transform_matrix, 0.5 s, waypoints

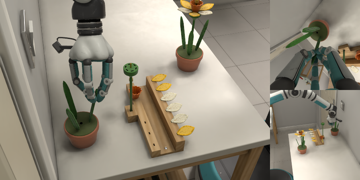R 762 90 151, 9 47 -88, -100 7 -6, 5, tips 0 -9 147, 15 -4 146, 8 8 147, -6 9 148, -15 -5 146. Base. Camera 822 677 704, -20 -71 -68, -96 27 0
matrix: -0.033 -0.995 0.089 0.762 -0.882 0.071 0.466 0.090 -0.470 -0.064 -0.880 0.151; gripper: 0.005; thumb: 0.000 -0.009 0.147; index: 0.015 -0.004 0.146; middle: 0.008 0.008 0.147; ring: -0.006 0.009 0.148; little: -0.015 -0.005 0.146
base: 0.000 0.000 0.000

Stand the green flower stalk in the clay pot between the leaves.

matrix: -0.033 -0.995 0.089 0.762 -0.882 0.071 0.466 0.090 -0.471 -0.064 -0.880 0.151; gripper: 0.023; thumb: 0.000 -0.020 0.146; index: 0.022 -0.007 0.147; middle: 0.012 0.015 0.146; ring: -0.011 0.016 0.147; little: -0.023 -0.007 0.147
base: 0.000 0.001 0.000
